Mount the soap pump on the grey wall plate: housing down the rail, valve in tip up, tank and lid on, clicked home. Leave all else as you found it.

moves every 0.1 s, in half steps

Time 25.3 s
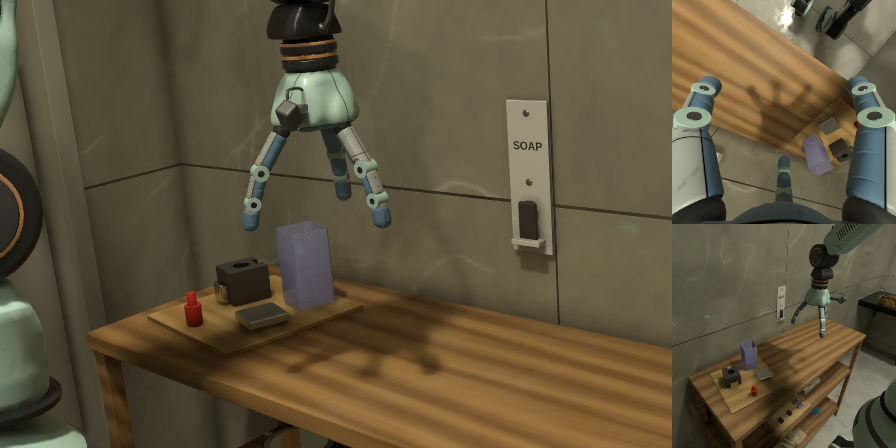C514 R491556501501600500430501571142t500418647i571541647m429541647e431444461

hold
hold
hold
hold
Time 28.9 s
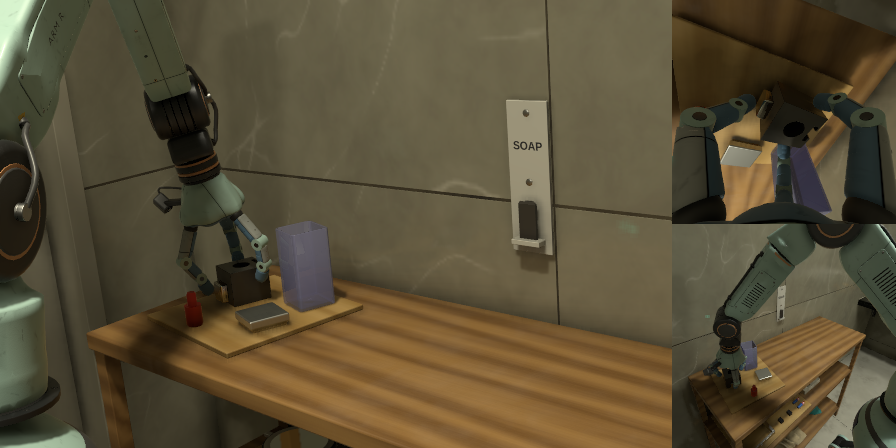C514 R455596577518598510587479546073t500457647i539522647m461522647e435471511

Rt500505500i496498500m504497500
Rt500505500i496497500m504497500
R500500500t500505500i496497500m504497500
Rt500506500i496497500m505498500
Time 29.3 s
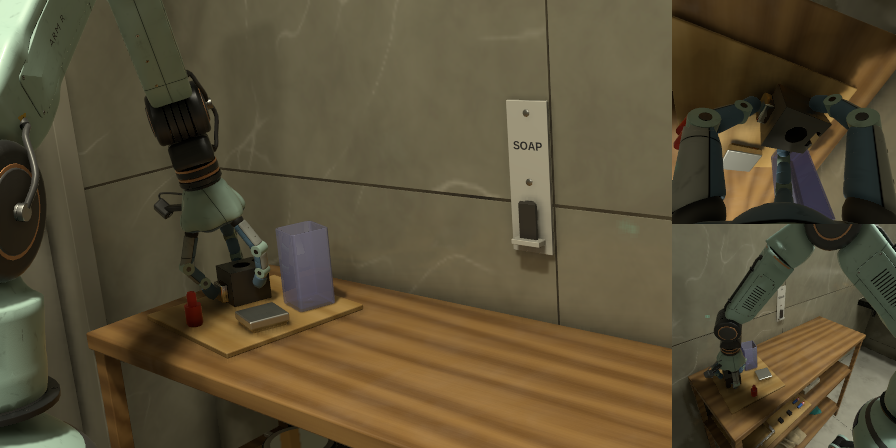C514 R455597577518598510586479546063t500462647i535520647m465520647e435472512

Rt500507498i492496498m508496498
Rt500519494i475486491m524486491
Rt500530486i461478479m538478479
Rt500533484i458476475m541476475
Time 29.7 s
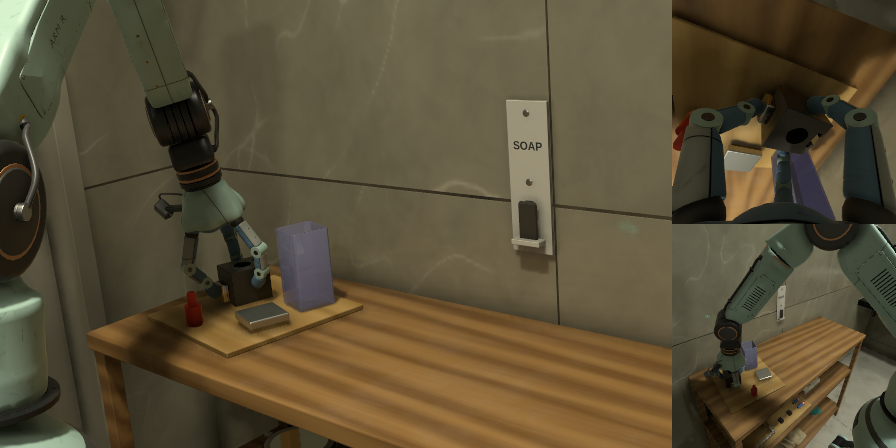C514 R455597577518598510587479546057t500466646i533518646m467518646e435472512

Ri459477476
hold
R500496500t500531486m541478476
R500482500t500530486
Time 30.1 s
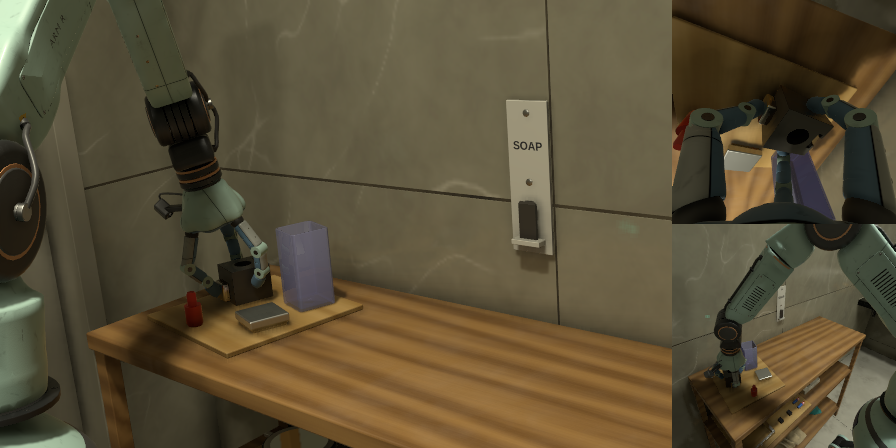C514 R455597577518598510587479546056t500467645i533519646m467518646e435472512

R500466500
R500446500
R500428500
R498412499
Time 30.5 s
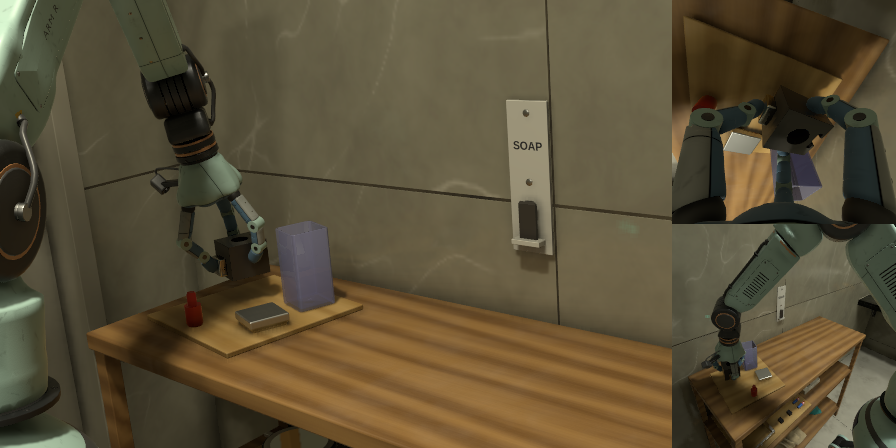C514 R455586577518598510586479546056t500467645i533519646m468518646e433466507

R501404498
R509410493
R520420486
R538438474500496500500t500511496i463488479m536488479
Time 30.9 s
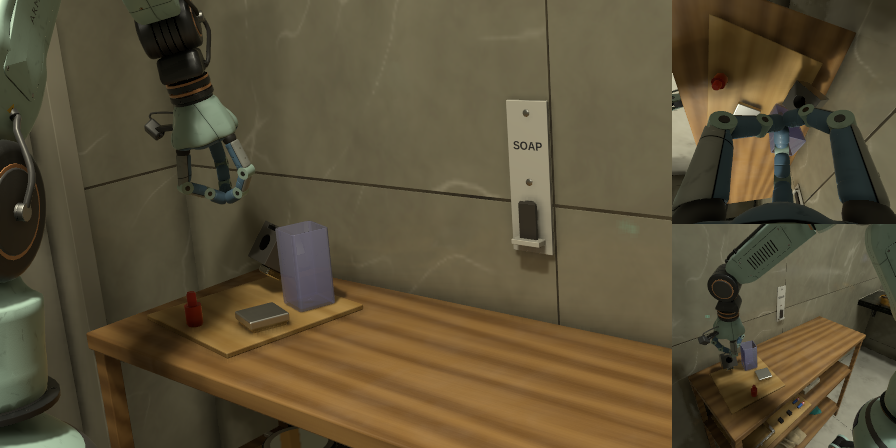C514 R457566575518598511586479546000t500493634i507502634m494502634e432458496

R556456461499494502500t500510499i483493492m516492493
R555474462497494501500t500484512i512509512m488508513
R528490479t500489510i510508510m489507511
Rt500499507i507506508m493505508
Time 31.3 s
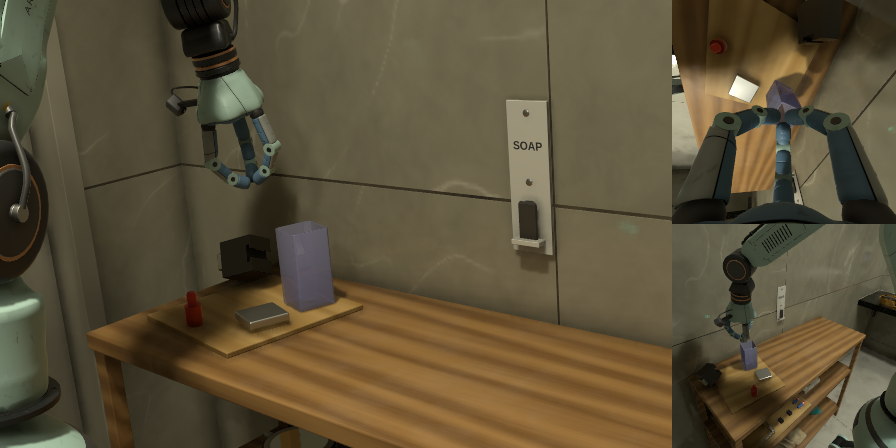C514 R466560568517598510585480549014t500483644i512507643m488506644e434455490

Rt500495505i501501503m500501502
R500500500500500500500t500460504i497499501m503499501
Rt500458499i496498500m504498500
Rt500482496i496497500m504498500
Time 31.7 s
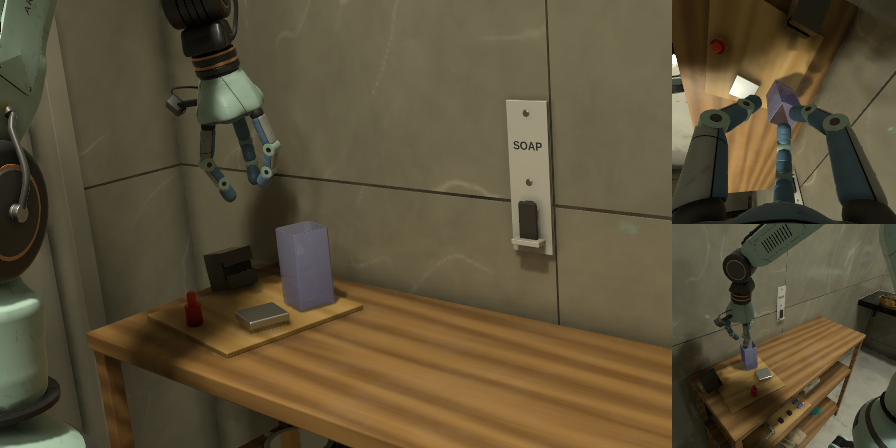C514 R466560568517598510585480549034t500453651i513508647m488507647e434455490

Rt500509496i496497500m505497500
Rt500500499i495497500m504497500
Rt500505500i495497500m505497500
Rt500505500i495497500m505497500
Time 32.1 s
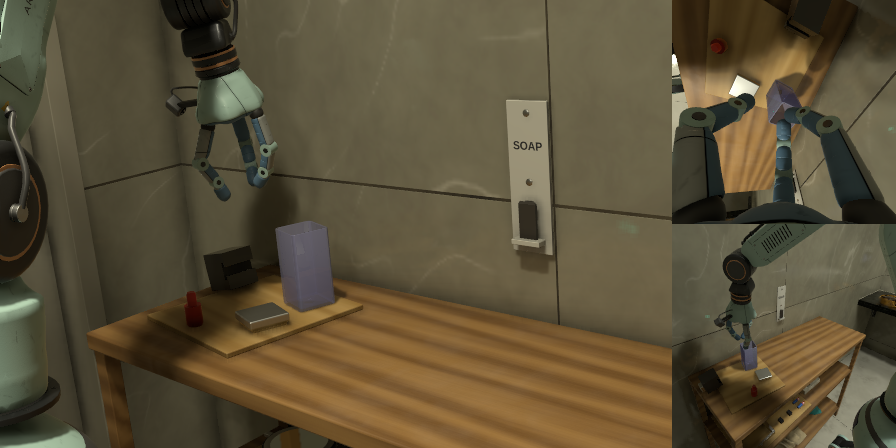C514 R466560568517598510585480549026t500454647i508504647m493504647e434455490

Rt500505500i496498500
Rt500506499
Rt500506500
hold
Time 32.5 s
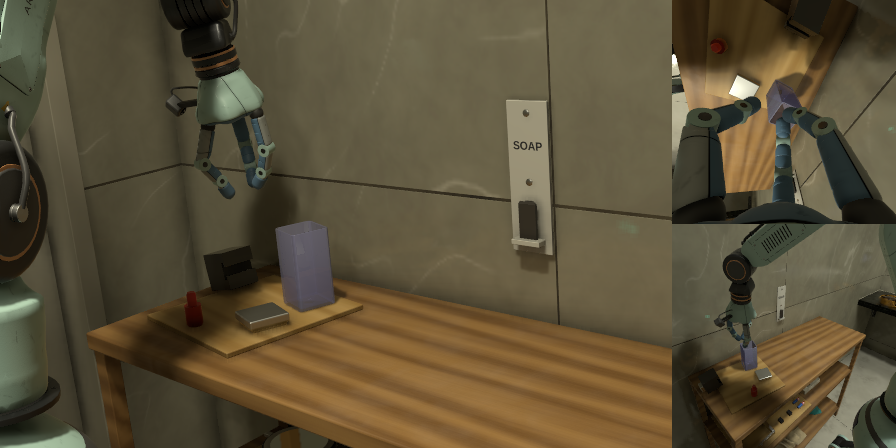C514 R466560568517598510585480549018t500463647i507503648m494502648e434455490

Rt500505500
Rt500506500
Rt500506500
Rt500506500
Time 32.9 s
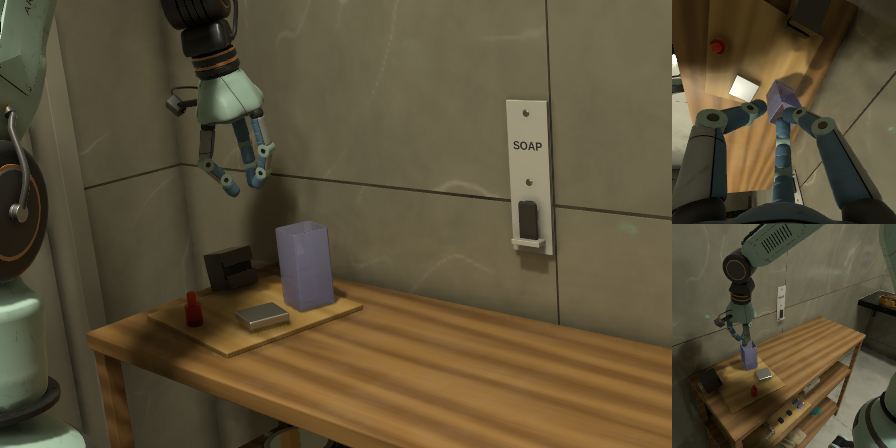C514 R466560568517598510585480549013t500470647i507503648m494502648e434455490

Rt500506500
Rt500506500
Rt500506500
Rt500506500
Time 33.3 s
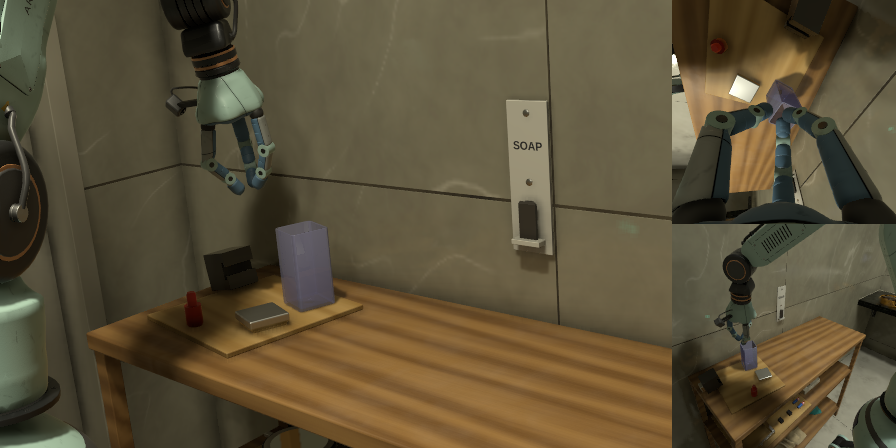C514 R466560568517598510585480549008t500478647i507503648m494502648e434455490

Rt500506500
Rt500506500
Rt500505500i501502499m499502499
R500502504498490499500t500492500i515510499m485510499
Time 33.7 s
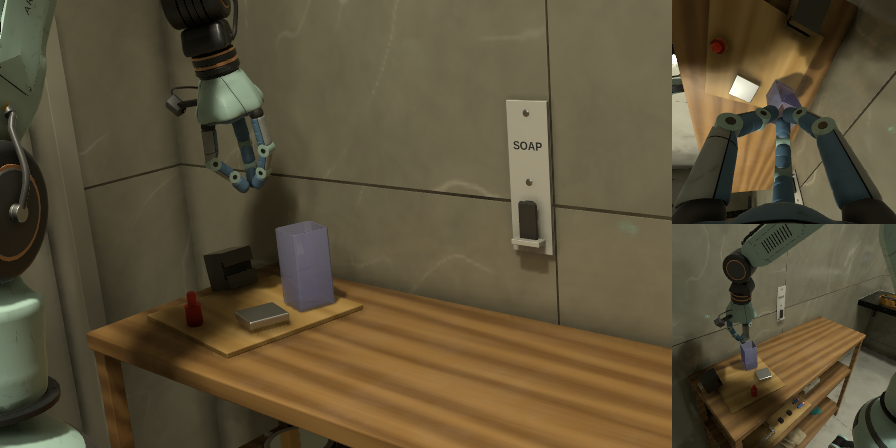C514 R466560568517598510585480549004t500485647i507503648m493503648e434455490

R498504511494474499500t500478500i525515499m475516499
R498506520489458496500t500468499i533519499m467520499
R497508524485446494500t500464499i535520499m465520499
R495508527484440495500t500470499i529517499m471516499
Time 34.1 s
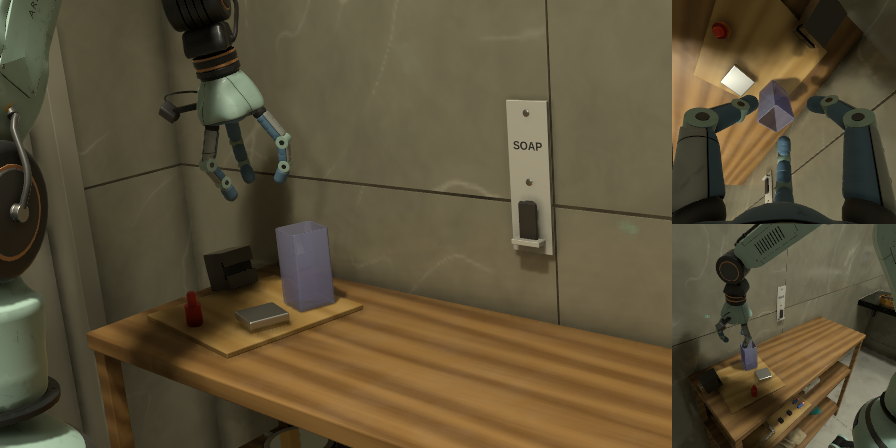C514 R466561572518598508566482573074t500453647i538522647m462522647e435457494

R493510528484436495500t500482500m482510499
R493510528484436495500
R495510527483434497500
R495512527483434497500
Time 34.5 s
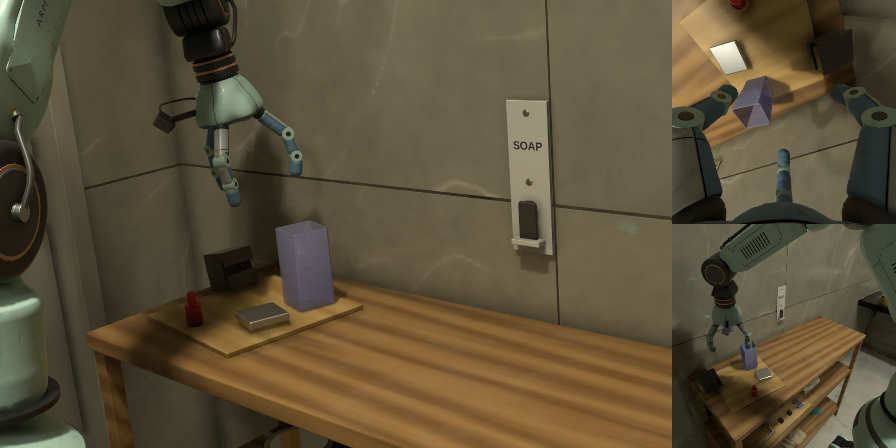C514 R465563578518598503523492597114t500435647i556532647m444532646e435462501

R494512526483434497500
R492512525483436497500
R490512524483434497500
R490512524482434499500
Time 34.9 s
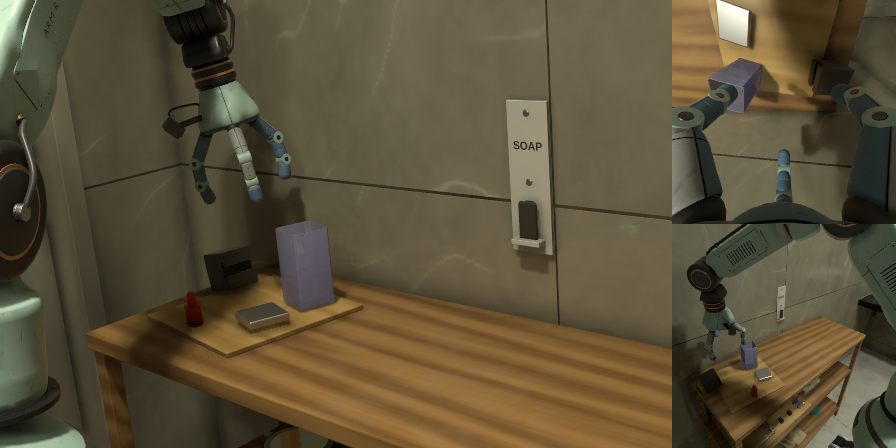C514 R463566583519598499474506596114t500435647i557533646m444532646e435467507

R490512524481434501500
R490514524481436501500
R489514523481436501500
R490514522483434502500
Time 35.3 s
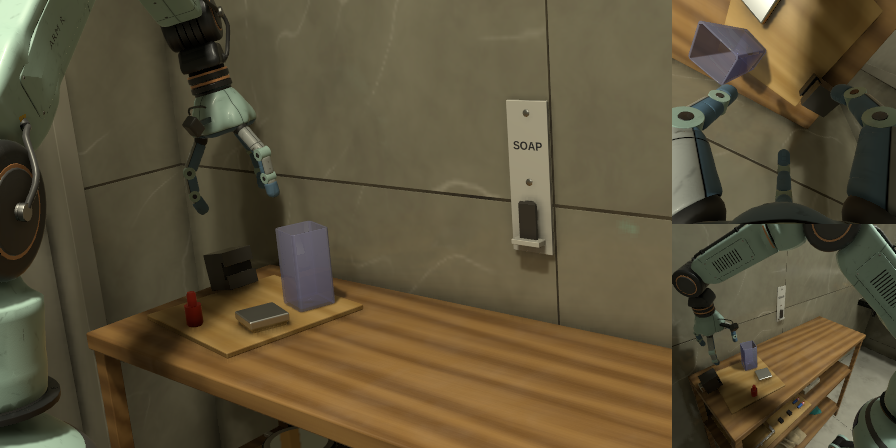C514 R461568589520598494432518571114t500435647i557533646m444532646e434473514

R490514522482434503500
R488514521482436503500
R486516520482436503500
R487516518481436505500
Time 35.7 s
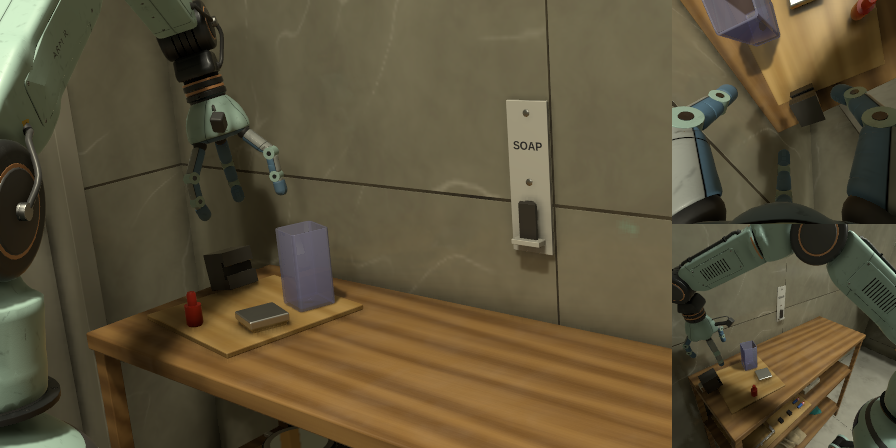C514 R458572593522597490406523526114t500435647i557533646m444532646e432479519

R487516518481434505500
R485516517481436505500
R484516516480436507500
R485516517480436507500
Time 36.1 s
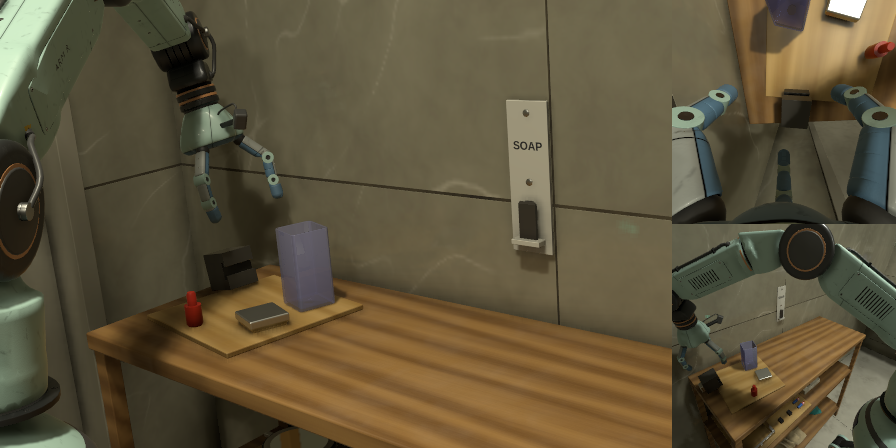C514 R455575597523596486405519475114t500435647i557533646m444532646e430486524

R485516517480436507500
R487520514483446506500
R493526512488462505500
R501528510494480503500
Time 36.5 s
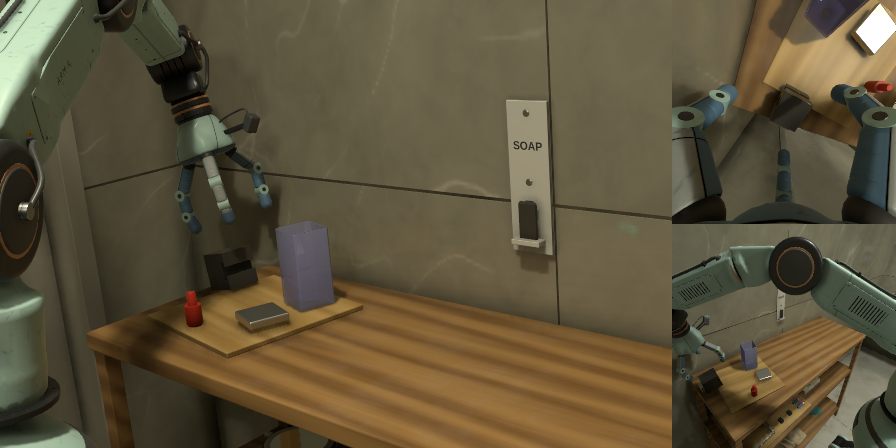C514 R453580600525595483422509438114t500435647i557533646m444532646e429493528

R507528509497492501500
R506520506
hold
hold
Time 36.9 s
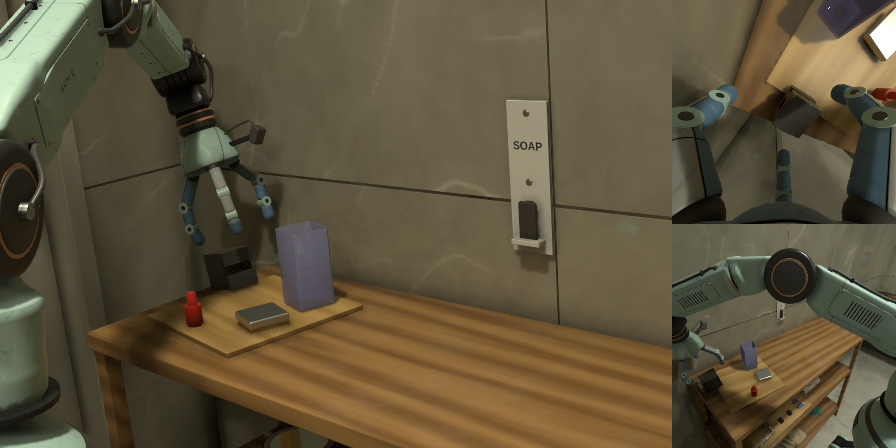C514 R454584601525595482424508435114t500435647i557533646m444532646e429497530

R498518499499504497500t500504500i498499500m503499500
R498538499498504496500t500507500i495497500m505497500
R499544502498502496500m505497500
R499536502499502497500t500502500i495497500m504498500
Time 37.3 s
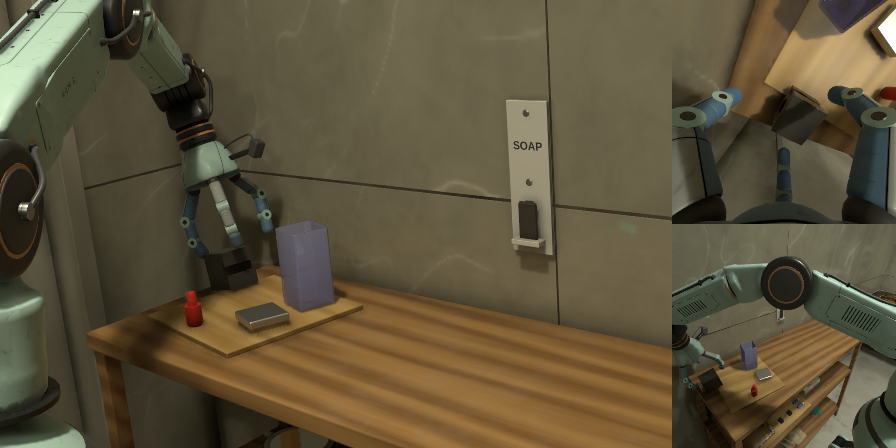C514 R454590601527594481423509437104t500441647i553530646m448530646e428501532

R500530500
R500522500t500501500
R500512500t500498499i498499500m502499500
R500504500t500506500i489494500m511493500
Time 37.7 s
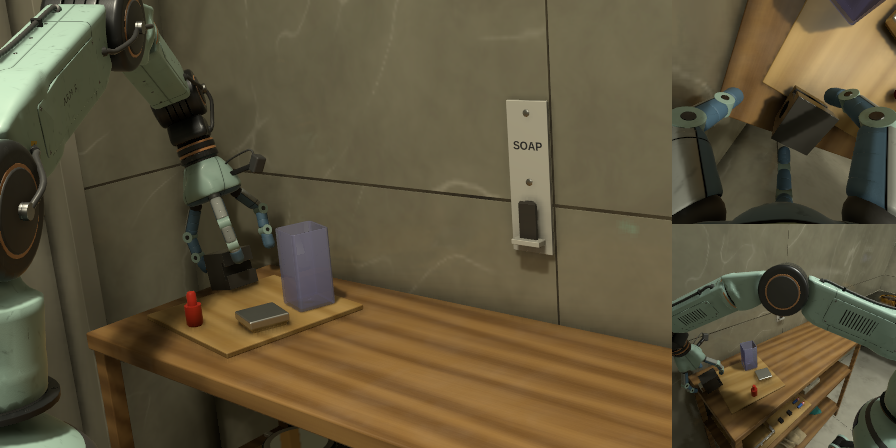C514 R454595601527594480423509437100t500441647i550529646m450529646e428504533

Rt500502500i499500500m501500500
Ri502501500m498501500
Rt500503500i496497500m504497500
R500500500t500510500i496497500m504497500
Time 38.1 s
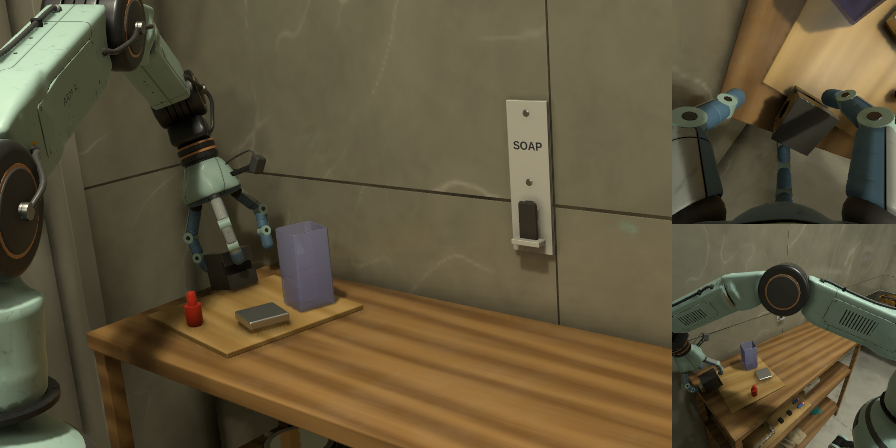C514 R454595601527594481423509437093t500444647i547527647m453527646e428504533

R500502500
Rt500504500i496498500m504498500
Rt500501500m504498500
Rt500507499i488493499m512493499
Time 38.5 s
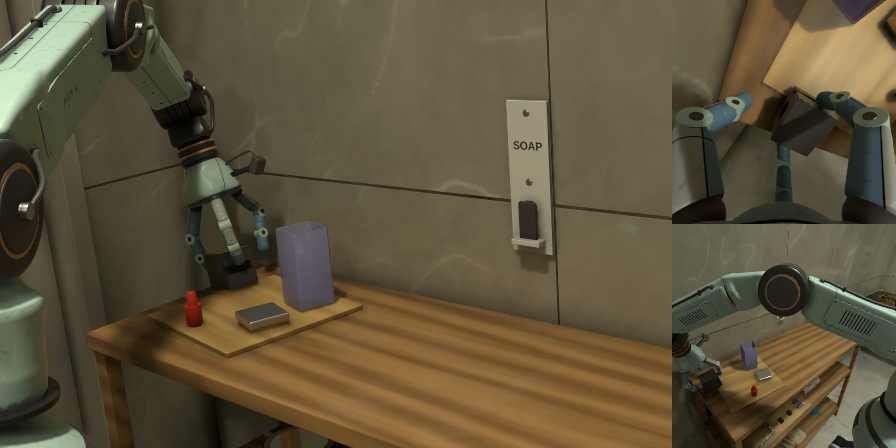C514 R454595601527594481423509437081t500452647i542524647m458524647e428504533

Rt500516497i479488495m521488495
Rt500518496i474486493m526487493
Rt500494501i499504500m501504500
Ri501505501m500505501
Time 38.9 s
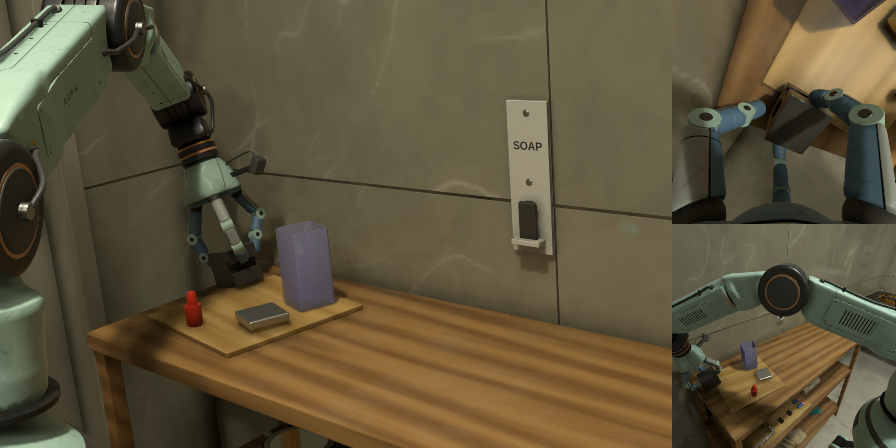C514 R454595601527594481423509437065t500466644i541516646m459516646e428504533

Ri499509501m501509501
Ri498506500
Ri497504500m503505500
Ri496502500
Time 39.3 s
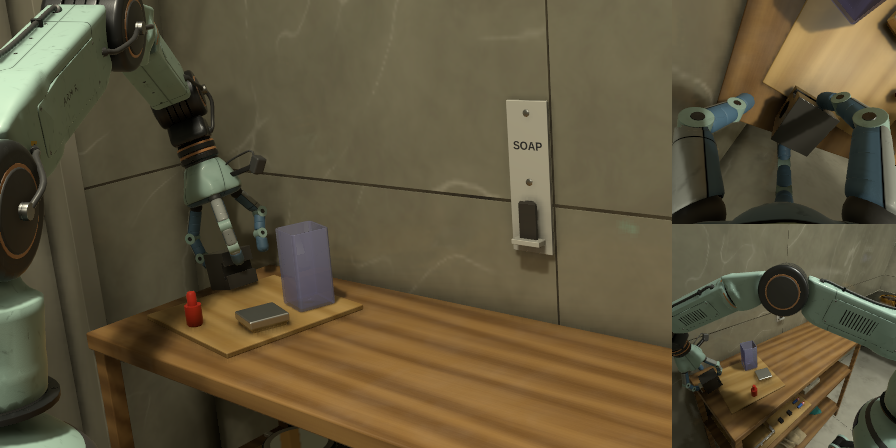C514 R454595601527594481423509437080t500454647i542526647m458525647e428504533

Rm504501500
Ri495499500
Rt500501500i499500500m501500500
Rt500507499i492494499m508494499
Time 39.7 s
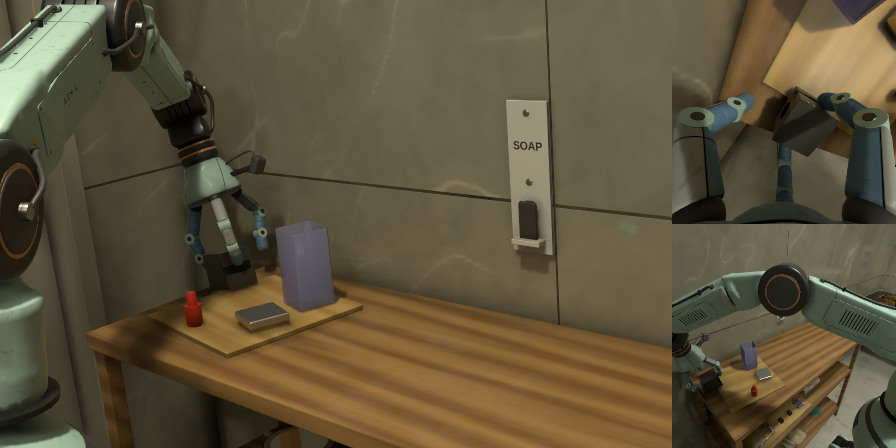C514 R454595601527594481423509437081t500454647i542526647m458526647e428504533

R500500500t500517496i479486495m521486495
Rt500526493i467480489m533480489
Rt500494501i497501500m503501500
Ri499504501m501504501
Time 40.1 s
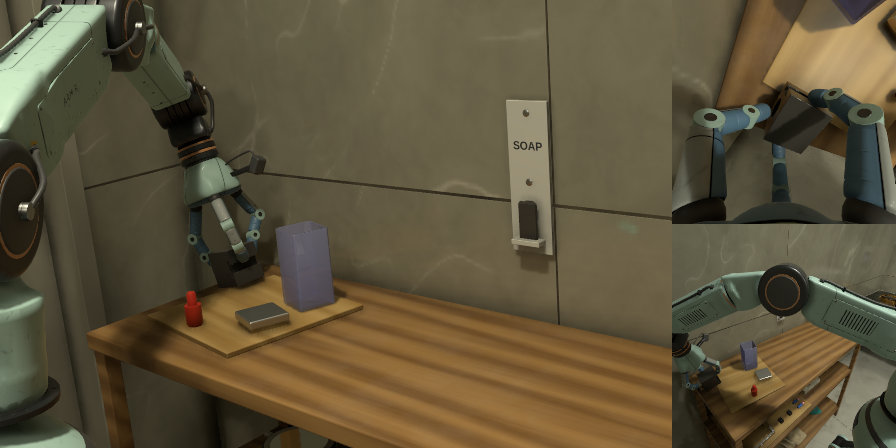C514 R454595601527594481423509437060t500473643i541515646m459515646e428504533

Ri497509501m501507501
Rm504505500
Ri495504500m505505500
Rm506504499
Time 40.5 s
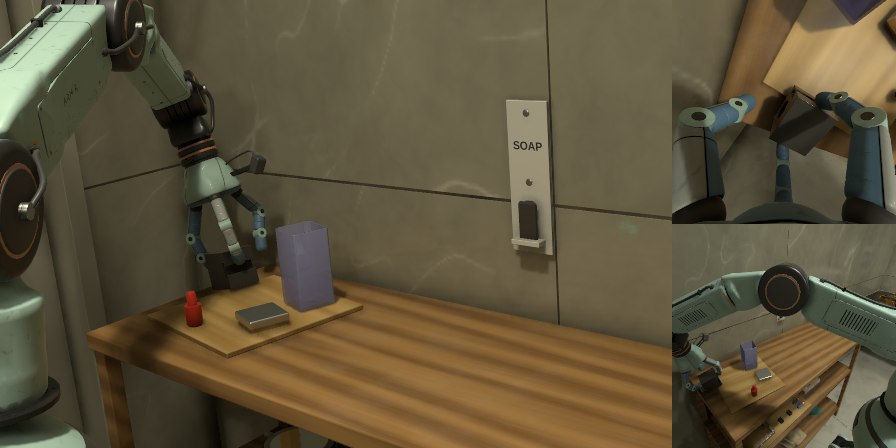C514 R454595601527594481423509437077t500456646i542524647m458523647e428504533

Ri494501499m506502499
Rm507501499
Ri493499499m507500499
Rt500503500i497500500m503500500
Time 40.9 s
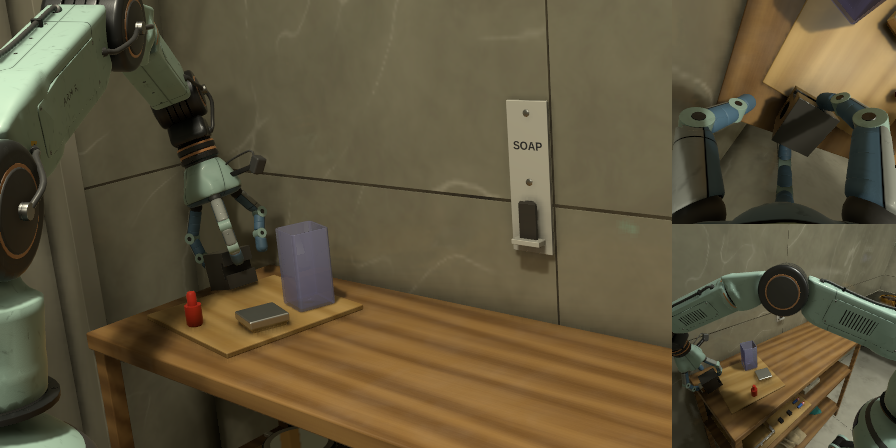C514 R454595601527594481423509437078t500456646i542525647m459526647e428504533

Rt500512500i500499500m500499500
Rm500499500
Rt500512500i500499500m500499500
Rt500512500
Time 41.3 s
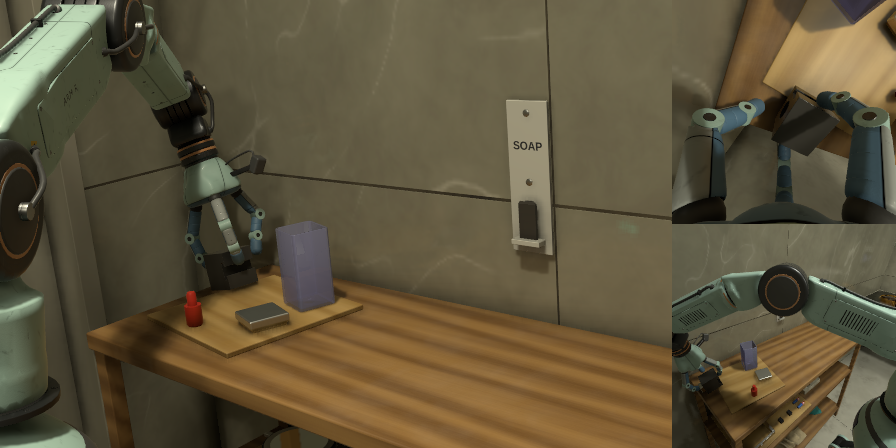C514 R454595601527594481423509437071t500468647i543525647m458525647e428504533

Rt500512500
Rt500512500
Rt500512500
Rt500502498i493496499m507496499
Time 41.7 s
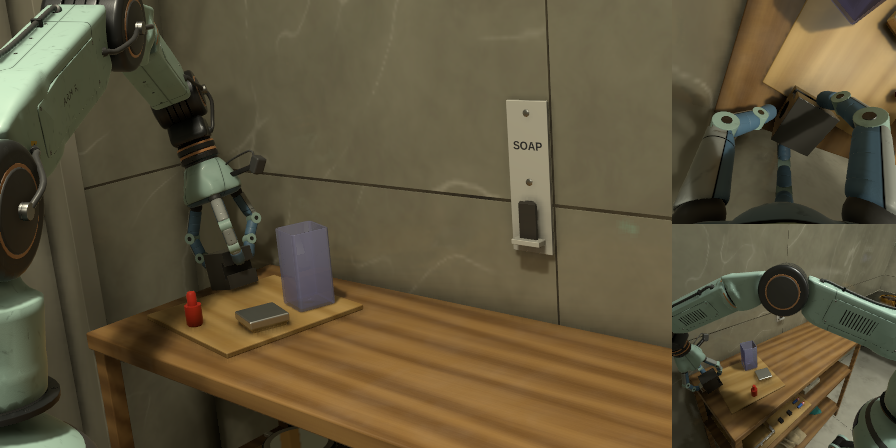C514 R454595601527594481423509437061t500483647i543524647m458525647e428504533

Rt500506495i482490497m517490497
Rt500512491i472484492m528484492
Rt500515491i468484490m532484490
hold
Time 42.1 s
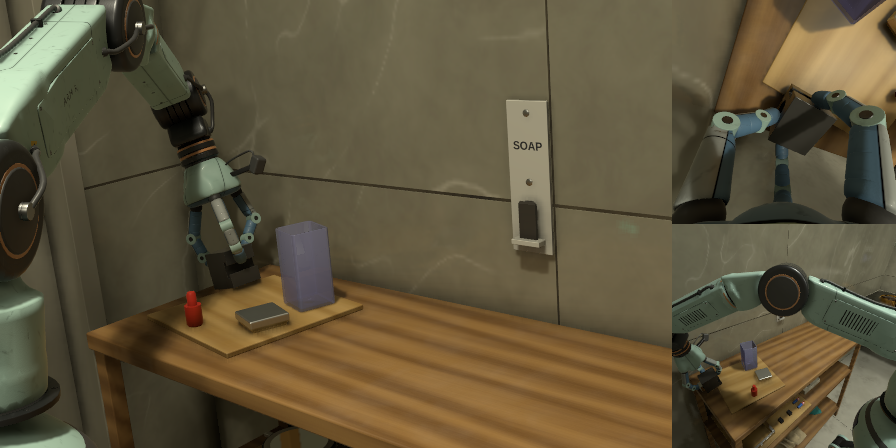C514 R454595601527594481423509437053t500487643i540519646m460520646e428504533

Ri469487490
hold
Ri469488490
Rt500512493
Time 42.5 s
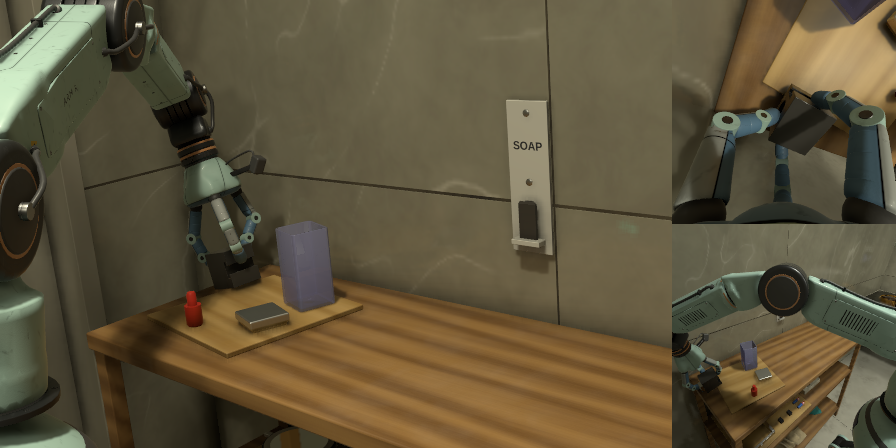C514 R454595601527594481423509437052t500487643i540519646m460519646e428504533

R500498500
R498488499
R498472496
R495454493503504499500
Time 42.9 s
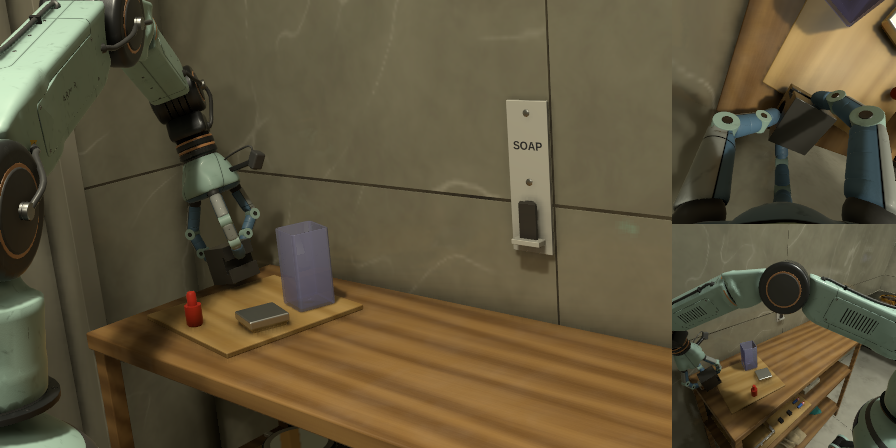C514 R453592601527594481423509437052t500487643i540519646m460519646e428502532

R494438487504510500500m532487490
R493430480512530500500
R497428470519550499500
R501432466523564500500
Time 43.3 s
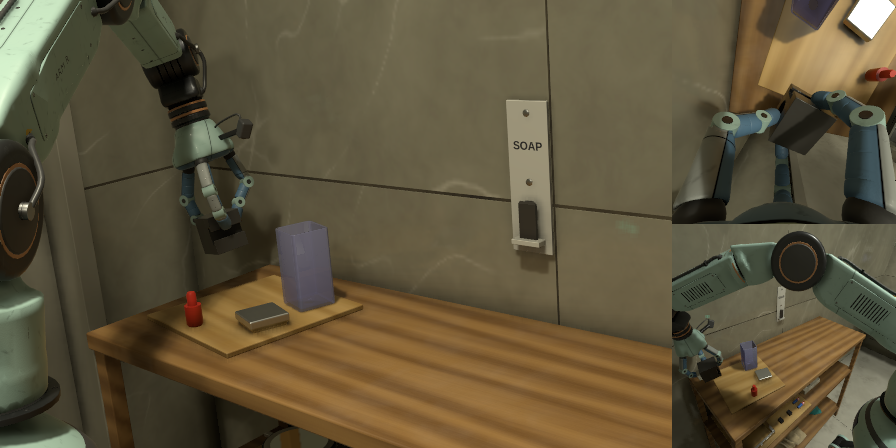C514 R452578597524596484411515457052t500487643i540519646m460519646e429488526

R504440465525570501500
R509452466521570503500
R513462466520572505500t500511494i468488490m532488490
R517472466519572507500
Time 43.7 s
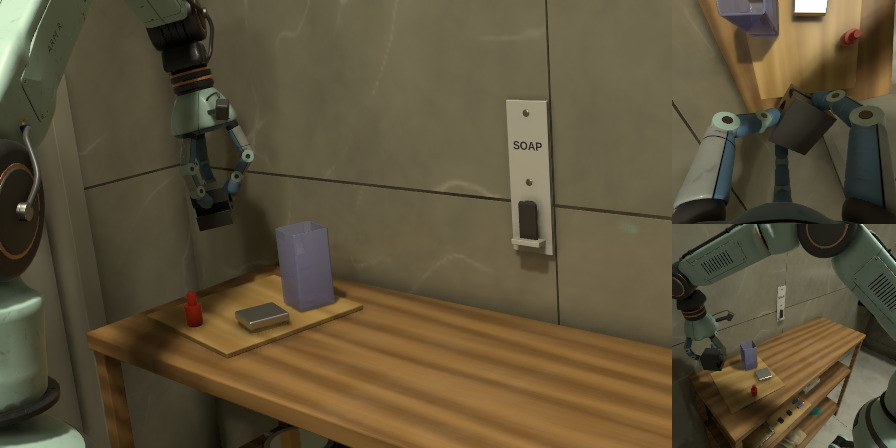C514 R453567589516598492402516511052t500487643i540519646m460519646e432474515

R519476467517572507500
R521478468517572507500
R521478468518572506500
R522478467517572507500
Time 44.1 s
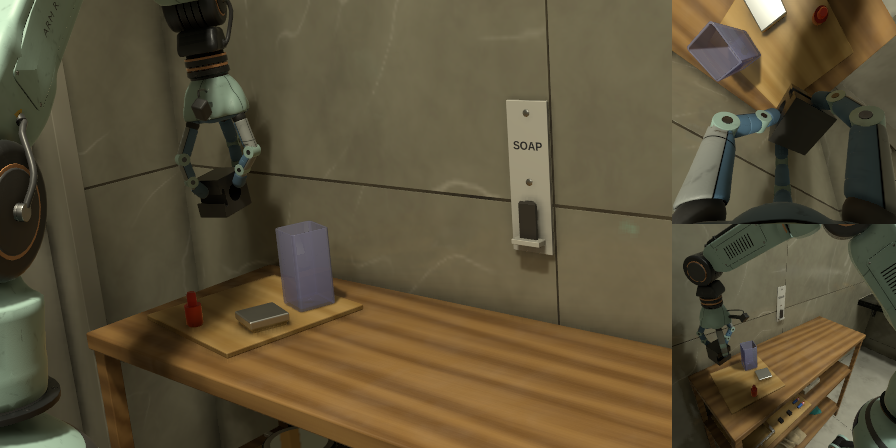C514 R458562582508600500422507563052t500487643i540519646m460519646e435465505

R523482465515572511500
R525488466511572516500m533489489
R527492465511570520500
R530494464509568524500
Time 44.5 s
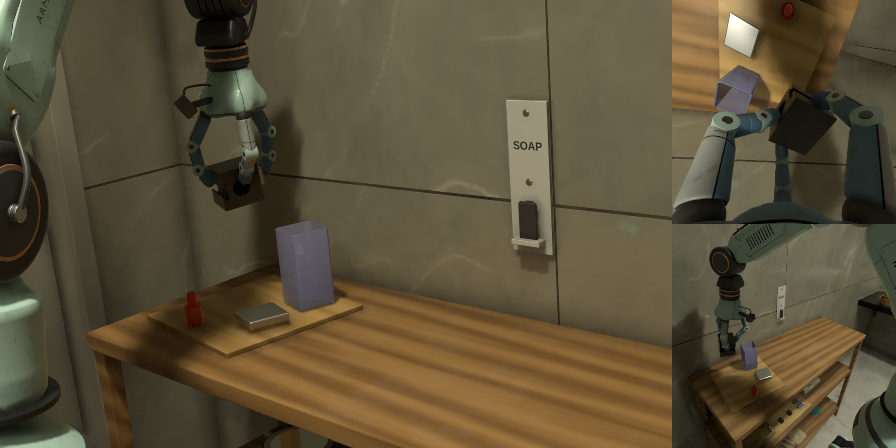C514 R463559575499600508467492594052t500487643i540519646m460520646e438459496

R533496464508568526500
R533498464510570527500i468489490
R530498464510568527500
R531498463507566527500
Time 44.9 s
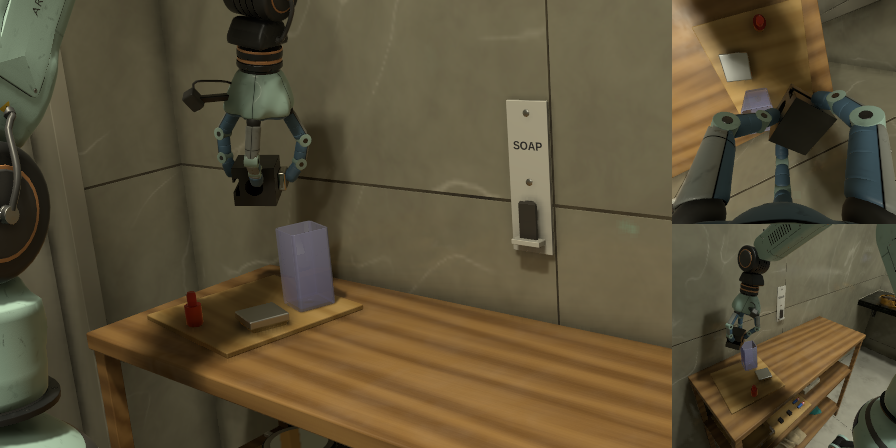C514 R469559567486597520521483596052t500487643i540519646m460520646e441456488

R534500462506566529500
R534504462504564533500
R534506462501562538500
R535508460498558543500
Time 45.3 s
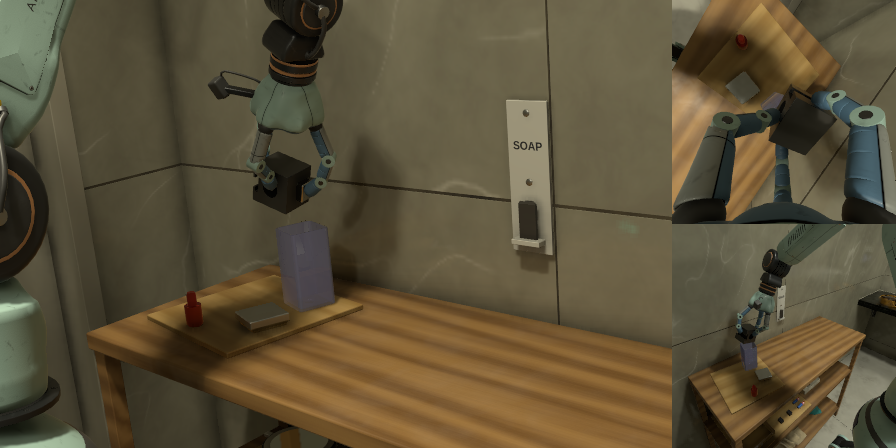C514 R476559558475591533568492573052t500487643i540519646m460520646e445454482

R538510459496556546500t500510495i467490489
R538510459495556548500
R538512459497556549500
R536514458496556551500
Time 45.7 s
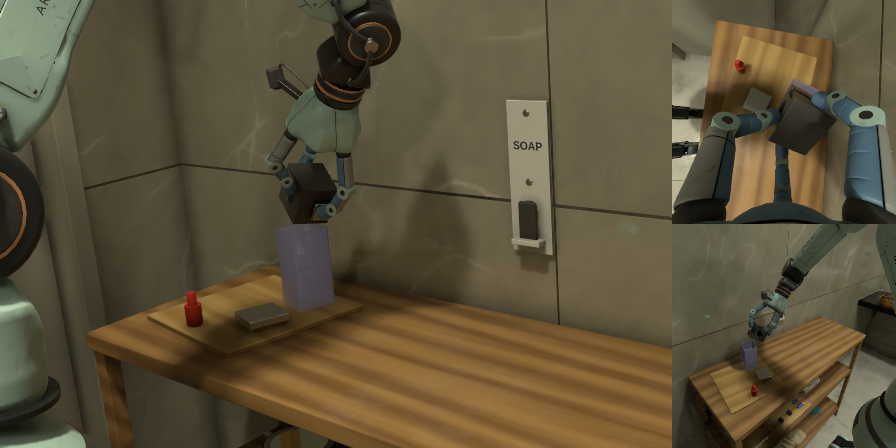C514 R483561550461580546590523537052t500487643i540520646m460520646e454457480

R536520458494552550500m534489489
R538532459492548553500
R539544460490546557500t500509495
R541556462488540560500
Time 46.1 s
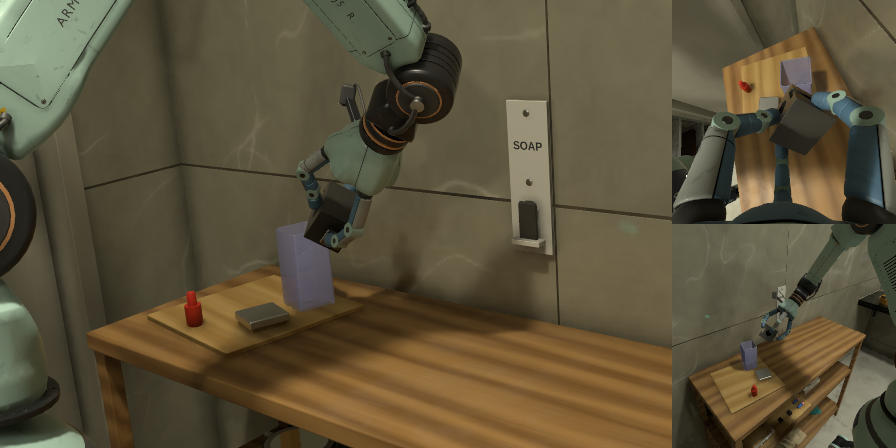C514 R491568541451564559580560501052t500487643i540520646m460520646e467465478

R541566462487536562500
R541572462488534560500
R537570464489532558500t500509496
R526564471492524546500
